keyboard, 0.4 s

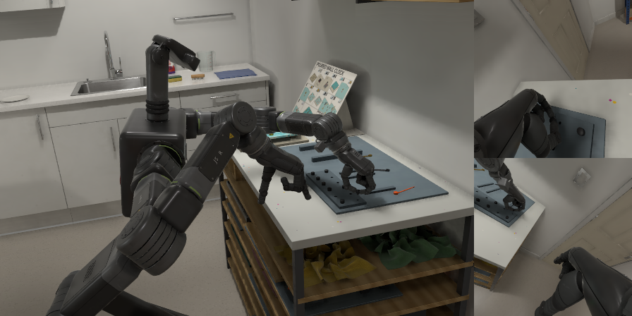R 79 460 938, 0 100 1, 100 0 9, 65, tips 15 -9 124, 15 99 126, 7 44 74, -10 40 66, -21 39 60. L 320 609 1227, 1 100 0, -85 0 53, 2, tips 18 -34 106, 18 -57 108, 7 -45 62, -10 -42 56, -22 -42 51. Base. Camera 645, -3 36 93, 100 7 0

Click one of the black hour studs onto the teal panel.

R> x1 L> a12 r39 w43 q2 x2
